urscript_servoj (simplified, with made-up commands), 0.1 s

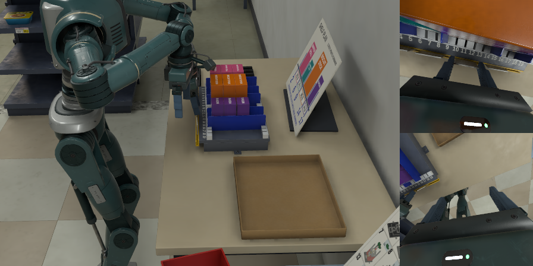R joints 106 84 -94 131 -81 97 -117, 316 -327 1101, 0 0 -100, -26 -97 0, 102. L joints 72 13 -95 107 59 -86 91, 376 -22 927, 20 -2 -98, -8 -100 1, 54. Torso joints 480. Base. Camera 261 -1657 1797, 6 86 -51, 100 -9 -3
right: servoj([1.8414, 1.4607, -1.6405, 2.2904, -1.4152, 1.6993, -2.0433])
right: rq_move(19)
left: servoj([1.2559, 0.2345, -1.6666, 1.8617, 1.0254, -1.4985, 1.5900])
left: rq_move(131)
set_torso([0.480])
set_base([0.000, 0.000, 0.0000])

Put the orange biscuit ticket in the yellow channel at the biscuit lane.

left: servoj([1.2405, 0.2341, -1.6765, 1.8529, 1.0034, -1.4867, 1.5978])
left: rq_move(138)
set_base([0.000, 0.000, 0.0001])
